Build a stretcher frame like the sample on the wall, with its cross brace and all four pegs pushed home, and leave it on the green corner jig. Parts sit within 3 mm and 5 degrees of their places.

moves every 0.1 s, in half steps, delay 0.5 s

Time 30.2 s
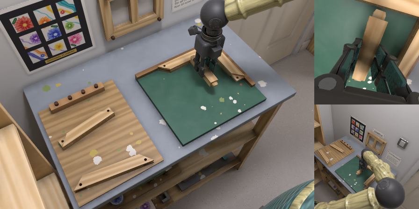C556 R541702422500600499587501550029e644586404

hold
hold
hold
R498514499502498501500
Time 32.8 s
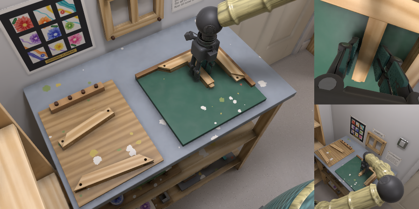C556 R539713428500600500585500552041e639591410

R491442485500494500500e518486487
R480428471500488500506e511478480
R460444442500474500500e485478483
R442474412500460500500e458484492
R431494401500454500500e438488497
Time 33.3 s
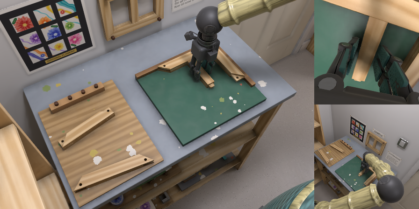C556 R539712428500600500585500552041e639590409

R429502397500454500500e429490499
R431504395500454500500e424494498
R429504394500452500500e420496497
R429504394497452500500e417498495
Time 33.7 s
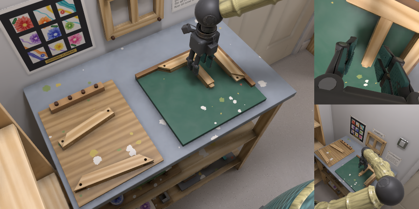C556 R534699421499600500579500562047e640587406

R429504394497452500500e414500492
R429504397499454502500e414504489
R429504397499454502500e412508488
R429504397499452502500e409510485
